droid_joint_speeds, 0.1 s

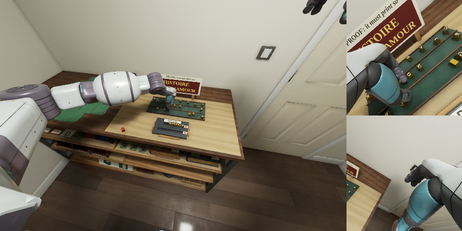R joints 113 56 -55 108 -102 105 -134, 631 -289 583, 0 0 -100, 100 0 0, 119, tips 21 -14 152, 30 130 154, 6 130 155. L joints 85 48 -84 104 47 -60 54, 742 158 78, -1 0 -100, -98 20 1, 8, tips 21 -38 153, 23 -78 155, 9 -54 92. Torso joints 531. Base. Head 12 47. Camera 153 16 627, 66 14 -74, 20 -98 0

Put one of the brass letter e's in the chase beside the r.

[0.00, 0.01, 0.00, 0.01, 0.00, 0.00, 0.00, 0.00, 0.000, 0.000, 0.000, 0.000, 0.000, 0.000, 0.000, 0.000, 0.000, -0.01, -0.06, 0.01, -0.23, 0.16, 0.22, -0.33, 0.93, 0.000, 0.000, 0.000, 0.000, 0.000, 0.000, 0.000, 0.000, 0.000, 0.001, 0.000, 0.000, 0.00, 0.00, 0.00]
